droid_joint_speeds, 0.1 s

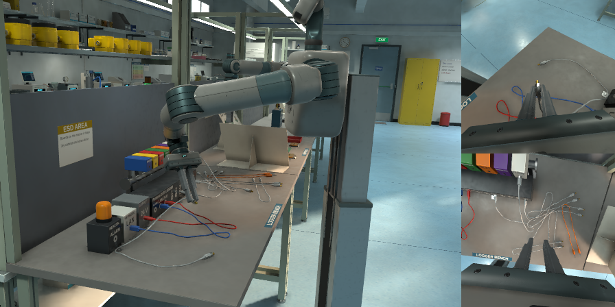R joints 76 99 -71 135 95 -92 53, 333 -496 1148, 0 0 -100, -29 -96 0, 27. L joints 81 15 -111 95 -87 100 25, 472 139 947, -30 49 -82, 85 53 0, 13. Torso joints 857. Base. Camera 392 1532 1405, -3 -98 -21, -100 3 4

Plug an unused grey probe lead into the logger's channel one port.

[-0.01, 0.00, -0.01, 0.00, -0.01, 0.01, 0.00, 0.79, 0.28, -0.47, -0.37, 0.23, -0.16, -0.20, -0.55, 1.00, 0.004, 0.000, 0.000, 0.00]
